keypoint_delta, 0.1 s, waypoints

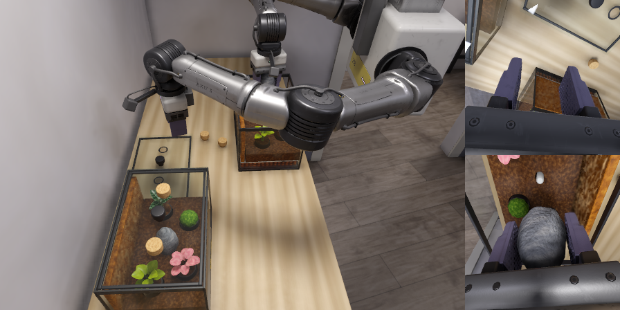R 105 512 848, 0 100 0, -97 0 -25, 51. L -143 493 620, 0 100 0, -32 0 95, 48. Base. Camera 739, 0 70 72, 100 0 0

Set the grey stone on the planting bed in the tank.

R506512490494501499505501496 L500500501 B500500500
